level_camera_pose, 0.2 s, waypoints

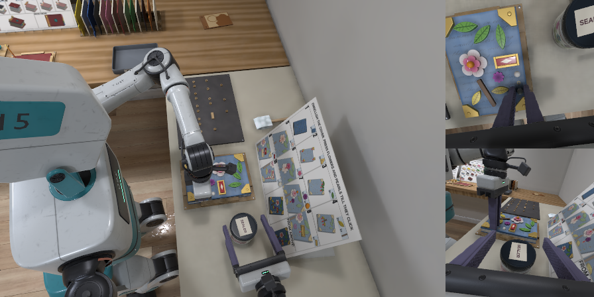R 90 802 201, -26 31 92, 96 0 28, 105. L -40 864 317, -1 100 0, 15 0 -99, 18. Base. Camera 898, 3 87 49, 100 -3 0
R523701300474531592596500528105 L490716329499600500515500401018 B500500500

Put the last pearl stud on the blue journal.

R523701300474531591596500528105 L490712330499600500515500401018
